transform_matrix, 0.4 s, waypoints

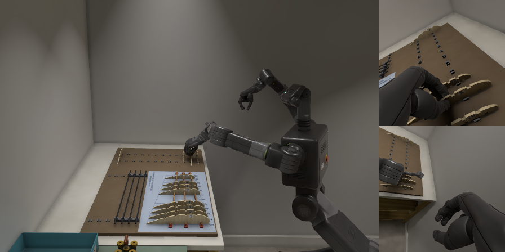R 431 -205 332, 0 0 -100, 100 0 0, 14, tips 15 32 125, 23 62 125, 7 61 125, -10 40 66, -22 40 59. L 676 -3 49, 18 -15 -97, -83 -55 -7, 0, tips 15 -39 124, 24 -54 126, 6 -54 125, -10 -40 65, -21 -39 58. Base. Camera -242 1615 820, 48 -82 -31, -86 -51 4
right matrix: -0.002 1.000 0.000 0.431 1.000 0.002 -0.001 -0.205 -0.001 0.000 -1.000 0.332; gripper: 0.014; thumb: 0.015 0.032 0.125; index: 0.023 0.062 0.125; middle: 0.007 0.061 0.125; ring: -0.010 0.040 0.066; little: -0.022 0.040 0.059
left matrix: 0.523 -0.833 0.183 0.676 -0.821 -0.549 -0.153 -0.003 0.228 -0.071 -0.971 0.049; gripper: 0.000; thumb: 0.015 -0.039 0.124; index: 0.024 -0.054 0.126; middle: 0.006 -0.054 0.125; ring: -0.010 -0.040 0.065; little: -0.021 -0.039 0.058
base: 0.000 0.000 0.000

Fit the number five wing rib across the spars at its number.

right matrix: -0.002 1.000 -0.001 0.431 1.000 0.002 -0.001 -0.205 -0.001 -0.001 -1.000 0.332; gripper: 0.015; thumb: 0.015 0.032 0.124; ring: -0.010 0.041 0.065; little: -0.021 0.040 0.059
left matrix: 0.523 -0.833 0.184 0.676 -0.821 -0.549 -0.153 -0.003 0.229 -0.071 -0.971 0.067; thumb: 0.017 -0.058 0.117; index: 0.022 -0.044 0.122; middle: 0.006 -0.046 0.121; ring: -0.010 -0.040 0.061; little: -0.021 -0.040 0.055
